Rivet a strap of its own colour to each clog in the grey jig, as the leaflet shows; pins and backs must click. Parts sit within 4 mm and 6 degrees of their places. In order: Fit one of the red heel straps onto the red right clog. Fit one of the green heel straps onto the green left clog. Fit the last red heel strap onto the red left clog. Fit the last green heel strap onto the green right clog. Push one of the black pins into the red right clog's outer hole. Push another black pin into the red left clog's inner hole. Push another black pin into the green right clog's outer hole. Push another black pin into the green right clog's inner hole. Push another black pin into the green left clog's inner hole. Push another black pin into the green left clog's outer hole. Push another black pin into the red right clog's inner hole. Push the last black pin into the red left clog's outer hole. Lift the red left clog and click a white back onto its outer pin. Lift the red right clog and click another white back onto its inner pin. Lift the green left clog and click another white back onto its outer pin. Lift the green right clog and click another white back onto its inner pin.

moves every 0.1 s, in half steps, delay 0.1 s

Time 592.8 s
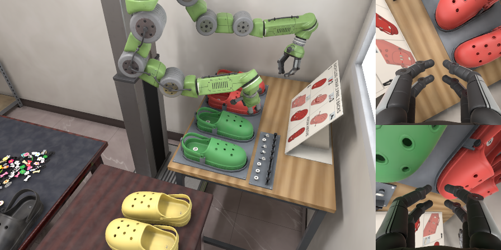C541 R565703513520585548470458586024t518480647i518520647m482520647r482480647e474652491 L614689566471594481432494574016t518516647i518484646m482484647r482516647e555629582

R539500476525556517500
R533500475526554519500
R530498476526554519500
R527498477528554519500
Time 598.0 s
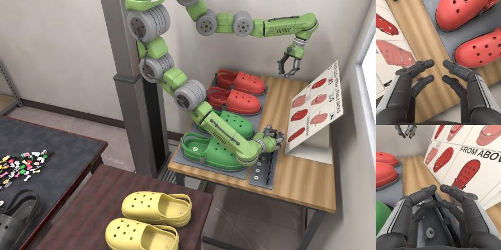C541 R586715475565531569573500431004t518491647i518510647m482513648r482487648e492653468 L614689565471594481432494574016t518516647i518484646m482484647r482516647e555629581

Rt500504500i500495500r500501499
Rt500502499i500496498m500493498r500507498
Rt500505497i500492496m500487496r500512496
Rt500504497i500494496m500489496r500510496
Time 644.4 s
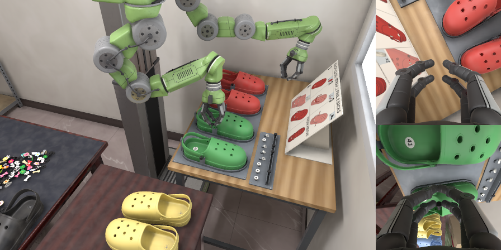C541 R516697481503597478593489466000t518493646i518506646m482514646r482488646e440651479 L615689556471594481433494574016t518516647i518484646m482484647r482516647e557630572

R494512503
Re512546503
Re513546505
R498498499500498500500
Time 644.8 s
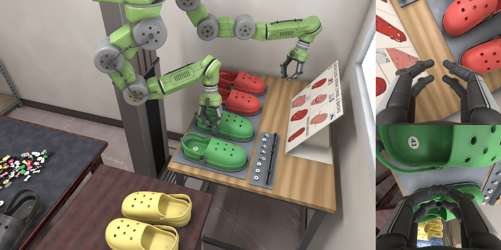C541 R514701482503597477593489466000t518493646i518506646m482514646r482488646e438652478 L615689556471594481433494574016t518516647i518484646m482484647r482516647e557630572

Re514546504
hold
R500502500
R500516500
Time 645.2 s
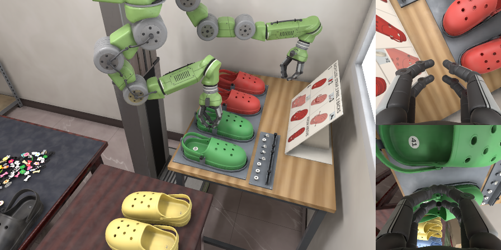C541 R515700482503597477594489467000t518493646i518506646m482514646r482488646e438652478 L615689556471594481433494574016t518516647i518484646m482484647r482516647e556630572

R500530500
R500542500
R502546501
R502542501
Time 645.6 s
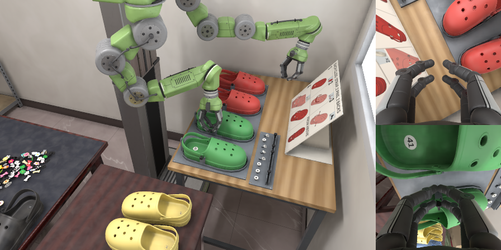C541 R515708482503597477594489467000t518493646i518506646m482514646r482488646e438654478 L615689556471594481433494574016t518516647i518484646m482484647r482516647e556630572

R500532500
R500518500
R500508500
R497504501
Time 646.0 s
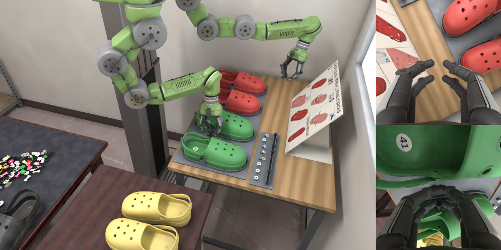C541 R516713482503597477594489467000t518493646i518506646m482514646r482488646e439657478 L615689556471594481433494574016t518516647i518484646m482484647r482516647e556630572

Re505530503
Re506530501
Re507526504
Re507522504
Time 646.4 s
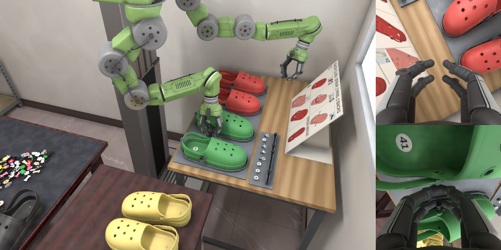C541 R516714482503597477594489467000t518493646i518506646m482514646r482488646e439658478 L615689556471594481433494574016t518516647i518484646m482484647r482516647e556630572

Re507522504
hold
R497500498
R496500495499500502500
R497500494496502502500e508512502 Le503498499
R498500492492502502500
R497502494489502503500
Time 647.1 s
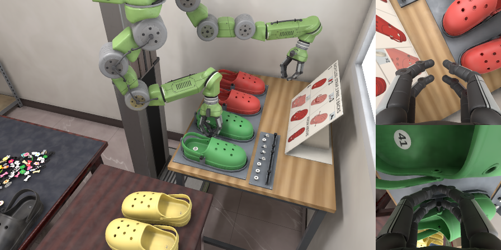C541 R515714481502597475594490466000t518493646i518506646m482514646r482488646e439658479 L615689556471594481433494574016t518516647i518484646m482484647r482516647e556630572

R497504494489500503500
R497504494492500502500
R495502493495500501500
R495500493
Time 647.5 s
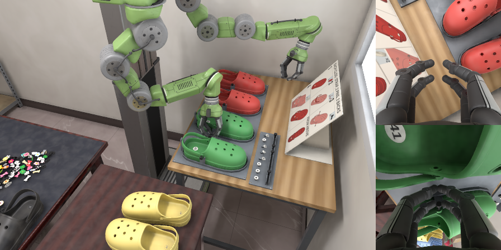C541 R515715479500595469594489467000t518493646i518506646m482514646r482488646e441659478 L615689556471594481433494574016t518516647i518484646m482484647r482516647e556630572

R495500493499500502500
hold
R498500496
hold
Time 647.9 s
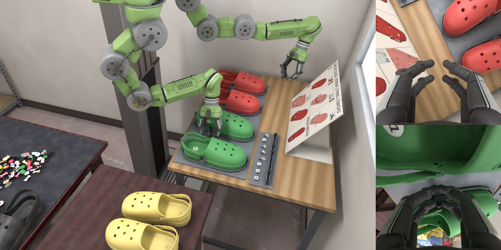C541 R514715478499595468594490467000t518493646i518506646m482514646r482488646e440659478 L615689556471594481433494574016t518516647i518484646m482484647r482516647e556630572

Rt500502499i500497498
hold
hold
Rt500501499i500498499
Rt500497500i500503500m500499499r500500499
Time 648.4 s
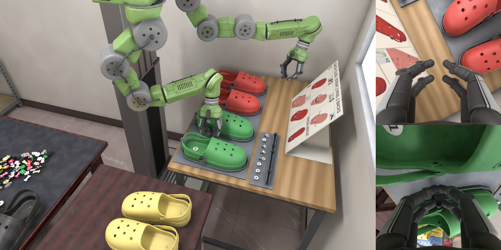C541 R514715478499595468594490467000t518493646i518506646m482514646r482488646e440659478 L615689556471594481433494574016t518516647i518484646m482484647r482516647e556630572

Rt500492501i500509501m500503500r500496500
Rt500491501i500511501m500504500r500495500
Rm500504501r500495501
Rm500502501
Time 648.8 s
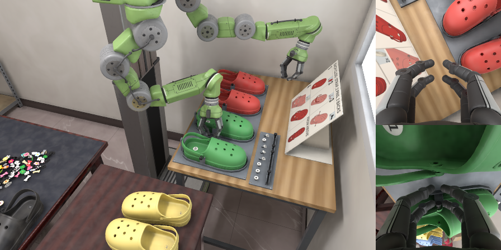C541 R514715478499595468594490467013t518485647i518514646m482516646r482484646e440659478 L615689556471594481433494574016t518516647i518484646m482484647r482516647e556630572

Rr500499500
Ri500501500
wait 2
R498490499
R498480499
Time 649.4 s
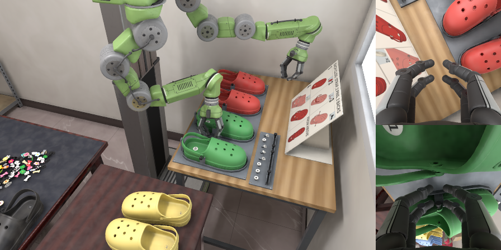C541 R514715478499595468594490467018t518483647i518517647m482518647r482483646e440659478 L615689556471594481433494574016t518516647i518484646m482484647r482516647e556630572

R498470499
R500466500t500498500i500502500m500502500r500498500
R505464499496492502500t500497500i500503500r500497500
R513464494493484508500
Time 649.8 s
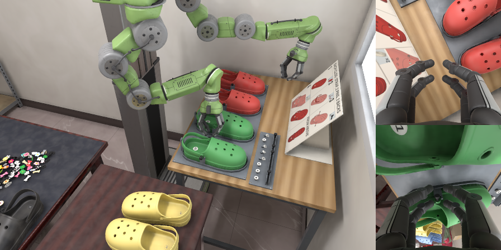C541 R515709477499595468594490468020t518482647i518518647m482518647r482482646e441657479 L615689556471594481433494574016t518516647i518484646m482484647r482516647e556630572

R524470491490472513500
R533476487486462517500
R540482484483454522500
R544486479481448526500
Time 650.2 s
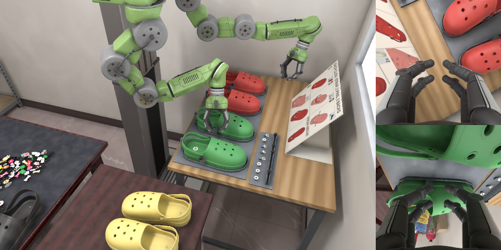C541 R521703475498591459600498491024t518480647i518520647m482520647r482480647e447657480 L615689556471594481433494574016t518516647i518484646m482484647r482516647e556630572

R544490477479446529500
R542490476479448532500
R540492475483450534500
R540492475482450536500
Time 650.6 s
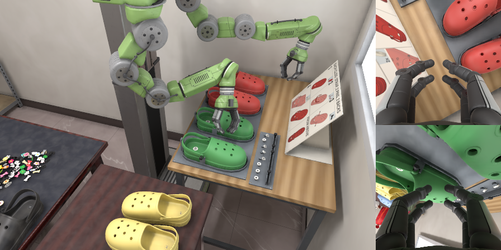C541 R530700469496583445593522528024t518480647i518520647m482520647r482480647e458660483 L615689556471594481433494574016t518516647i518484646m482484647r482516647e556630572

R538494474482450538500
R538494471484452539500
R534496469483454541500
R533498471485454542500
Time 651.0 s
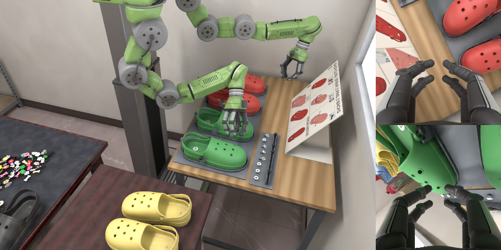C541 R539699463495575434568551553024t518480647i518520647m482520647r482480647e467663485 L615689556471594481433494574016t518516647i518484646m482484647r482516647e556630572

R531500470486454545500
R530500469486456545500
R530500469485458547500
R531502467486458548500
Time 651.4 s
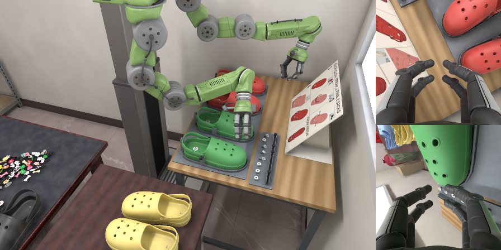C541 R546699456495565424528574561024t518480647i518520647m482520647r482480647e474666487 L615689556471594481433494574016t518516647i518484646m482484647r482516647e556630572

R529504466487460550500
R526504467487462550500
R525506468487462550500
R523508467489462551500
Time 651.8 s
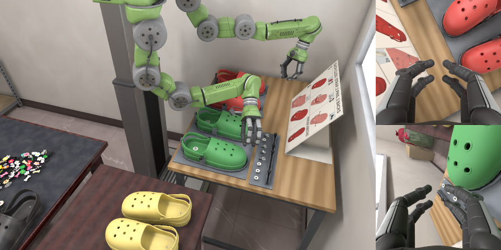C541 R553699449495555417481581555024t518480647i518520647m482520647r482480647e480667487 L615689556471594481433494574016t518516647i518484646m482484647r482516647e556630572

R524508466488464553500
R523508467488466553500
R523510467490466554500
R523512467490466554500
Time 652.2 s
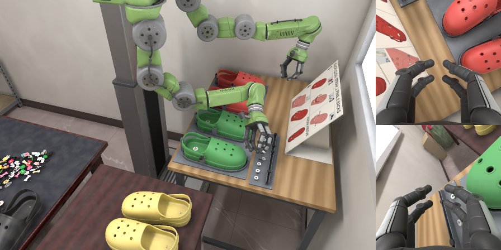C541 R559701442497546411438569538024t518480647i518520647m482520647r482480647e484667487 L615689556471594481433494574016t518516647i518484646m482484647r482516647e556630572

R522514469489466556500
R521514471489468556500
R523516472489468556500
R522518474490470554500
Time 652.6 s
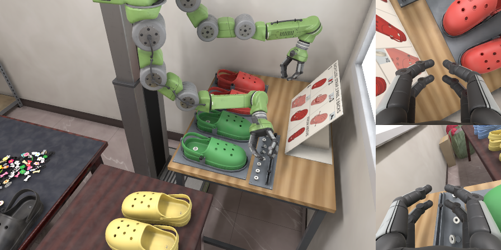C541 R565704435501537407409539515024t518480647i518520647m482520647r482480647e488667486 L615689556471594481433494574016t518516647i518484646m482484647r482516647e556630572

R518516476489474547500
R514514480490478541500
R510510487495482529500
R507504492496488519500
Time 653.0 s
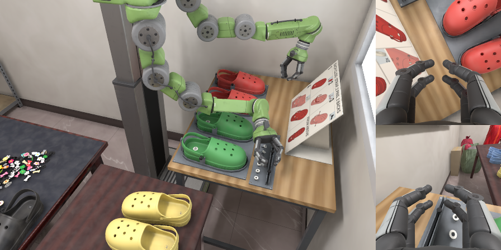C541 R569707430506531405400506496024t518480647i518520647m482520647r482480647e491666485 L615689556471594481433494574016t518516647i518484646m482484647r482516647e556630572

R502502497
R498500499499498502500
hold
hold
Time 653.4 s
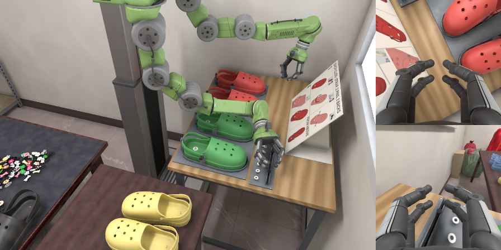C541 R570708430508530405400500492024t518480647i518520647m482520647r482480647e491666485 L615689556471594481433494574016t518516647i518484646m482484647r482516647e556630572

R498506499
R498516499503500499500
R498522499
R497524501
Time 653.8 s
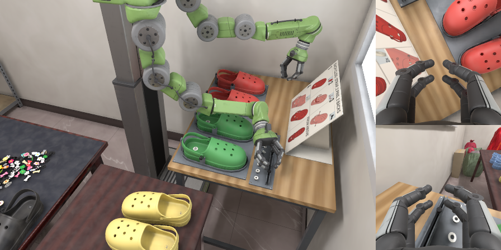C541 R570710430508531405400500492024t518480647i518520647m482520647r482480647e492666485 L615689556471594481433494574016t518516647i518484646m482484647r482516647e556630572

R497522501
R497518501
R498510499
R498506499
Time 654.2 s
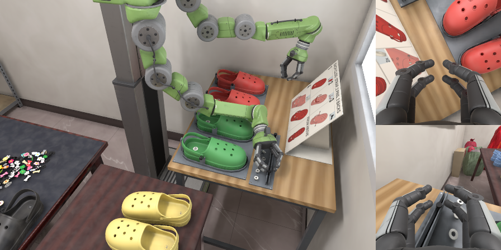C541 R570714430508531405400500492024t518480647i518520647m482520647r482480647e493666485 L615689556471594481433494574016t518516647i518484646m482484647r482516647e556630572

hold
hold
Rt500504500i500497500m500496500r500503500
Rt500506500i500495500m500494500r500505500
Ri500495500
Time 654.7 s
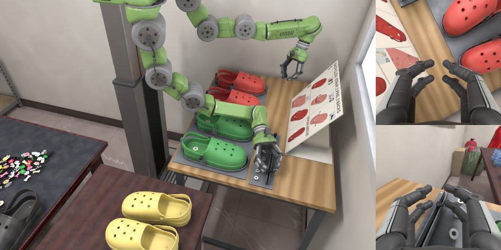C541 R570715430508531405400500492021t518482647i518519647m482518647r482481647e493666485 L615689556471594481433494574016t518516647i518484646m482484647r482516647e556630572

Rt500506500i500494500m500494500r500505500
Rt500506500i500494500m500494500r500505500
Rt500506500i500494500m500499499r500505500
Rt500506500i500494500r500505500
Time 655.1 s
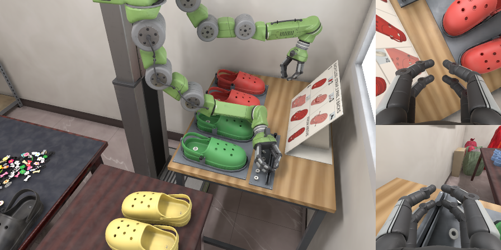C541 R570715430508531405400500492007t518489647i518513647m482513648r482486647e493666485 L615689556471594481433494574016t518516647i518484646m482484647r482516647e556630572

Rt500506500i500494500r500501500
R498500499i500494500
Rt500502498i500496498m500494498r500505498
Rt500505496i500492495m500489496r500511495
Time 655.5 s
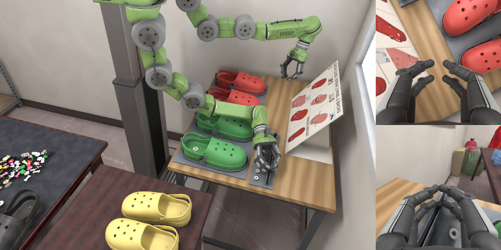C541 R570715430508531405400500492000t518494647i518508648m482515647r482487647e494666485 L615689556471594481433494574016t518516647i518484646m482484647r482516647e556630572

Rt500502498i500496497m500493498r500507498
Rr500506498
R498498499t500502499
R498490499
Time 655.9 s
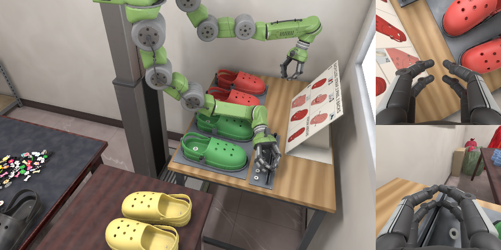C541 R570715430508531405400500492000t518494646i518507646m482514647r482488647e494666485 L615689556471594481433494574016t518516647i518484646m482484647r482516647e556630572

R498480499
R497472501
R497466501
R494462503506502501500
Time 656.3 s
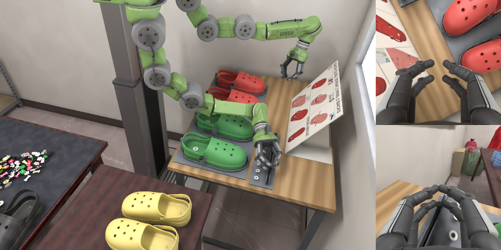C541 R570711430508531405400500492000t518494646i518507646m482514647r482488647e492666485 L615689556471594481433494574016t518516647i518484646m482484647r482516647e556630572

R493460508514504499500
R489466515526506499500
R485472522538508499500
R483478529549514498500
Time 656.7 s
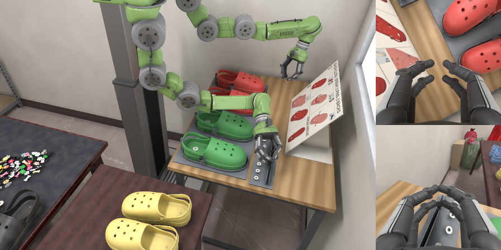C541 R569704433505545411400502495000t518494646i518507646m482514647r482488647e489665485 L615689556471594481433494574016t518516647i518484646m482484647r482516647e556630572

R483486534558518496500
R483490537562518497500
R483492537564518498500
R484490535565520496500
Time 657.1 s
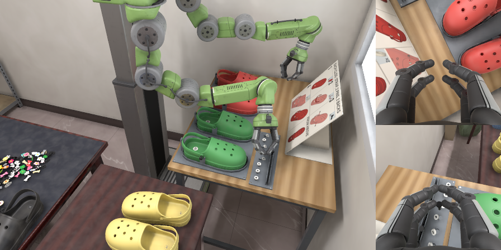C541 R565702441498577436400503507000t518494646i518507646m482514647r482488647e489661483 L615689556471594481433494574016t518516647i518484646m482484647r482516647e556630572

R483492534564522498500
R482492531564522498500
R483494529564522498500
R480494527564522498500
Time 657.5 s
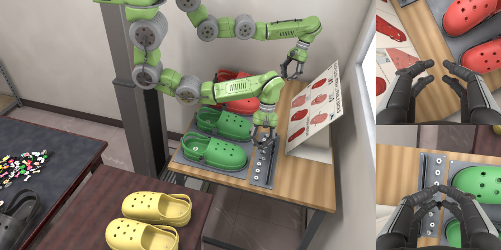C541 R562701449494597478403499522000t518494646i518507646m482514647r482488647e491654478 L615689556471594481433494574016t518516647i518484646m482484647r482516647e556630572

R478494526563520499500
R478494522557518501500
R480496519548514500500
R484496512534510501500
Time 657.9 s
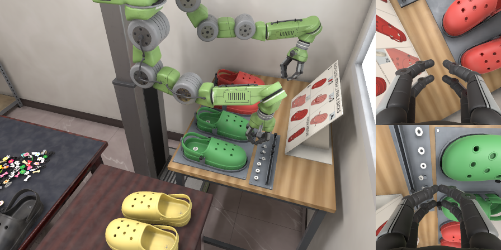C541 R558700456495598521406488532000t518494646i518507646m482514647r482488647e490647471 L615689556471594481433494574016t518516647i518484646m482484647r482516647e556630572

R489498507522506501500
R494498503512502500500
Rt500502499
hold
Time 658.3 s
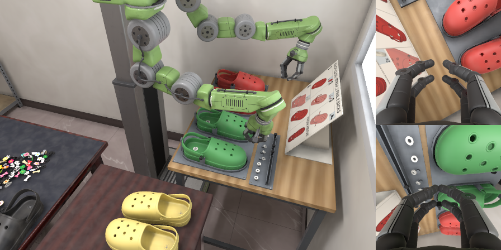C541 R557699458495594535407483533000t518494646i518507646m482514647r482488647e489645469 L615689556471594481433494574016t518516647i518484646m482484647r482516647e556630572

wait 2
B499500500
B497500500
B495501500
B494501500
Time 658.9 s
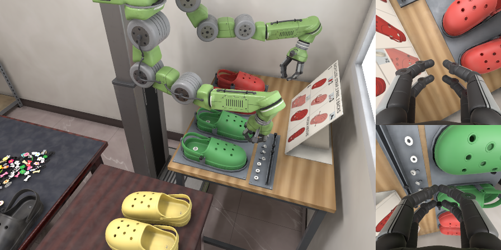C541 R556699458495594535407483533000t518494646i518507646m482514647r482488647e489645469 L615689556471594481433494574016t518516647i518484646m482484647r482516647e556630572

B493501500
B492501500
B491502500
Rt500503499 B490502500
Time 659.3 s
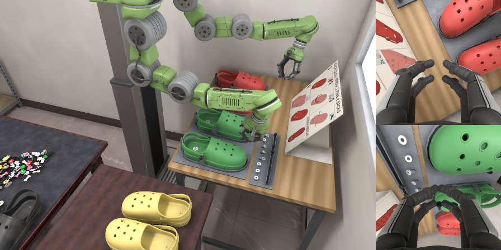C541 R553699460495594535407483533000t518494646i518507646m482514647r482488647e486645470 L612689558471594481433494574016t518516647i518484646m482484647r482516647e553630574

B490501500
B490501500
Rt500502499 B490501500
B490502500
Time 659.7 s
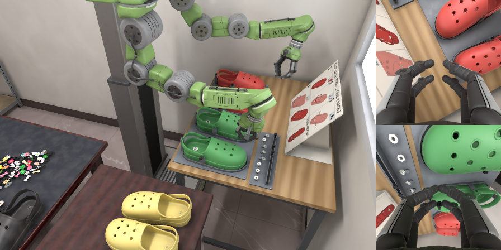C541 R549699462495594535407483533000t518494646i518507646m482514647r482488647e482645472 L608689560471594481433494574016t518516647i518484646m482484647r482516647e549630576

B490502500
B491501500
B492501500
B493501501
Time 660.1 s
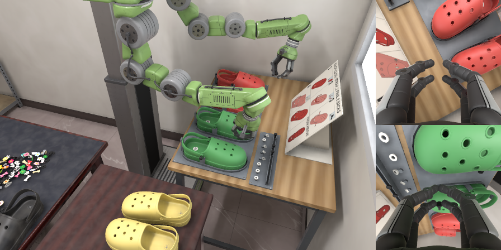C541 R546699464495594535407483533000t518494646i518507646m482514647r482488647e479645474 L604689562471594481433494574016t518516647i518484646m482484647r482516647e546630578

B495501500
B496500500
hold
B498500500
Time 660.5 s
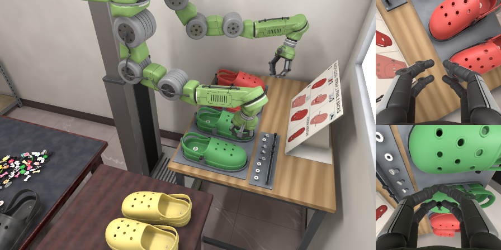C541 R544699465495594535407483533000t518494646i518507646m482514647r482488647e477645475 L602689563471594481433494574016t518516647i518484646m482484647r482516647e544630579

B491502500
B476504500
R493496505500500500500 B461506500
B451507501
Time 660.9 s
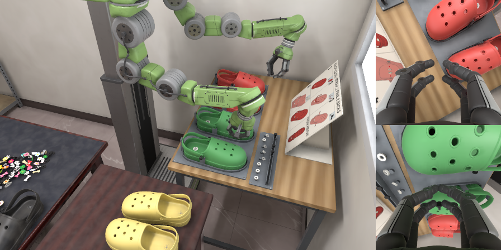C541 R539700467494593535407482533000t518494646i518507646m482514647r482488647e472645478 L598690565470593481433493574016t518516647i518484646m482484647r482516647e539630581

B448508501
B452507500
B462506500
B478503500
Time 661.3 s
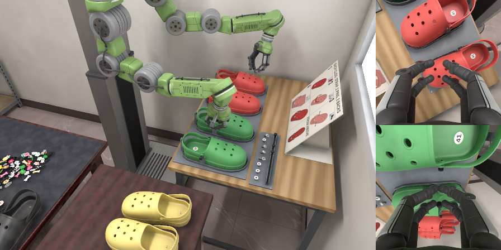C541 R518698479496594535407483533000t518494646i518507646m482514647r482488647e454645488 L576688577471594480433495574016t518516647i518484646m482484647r482516647e520630592

hold
hold
hold
hold
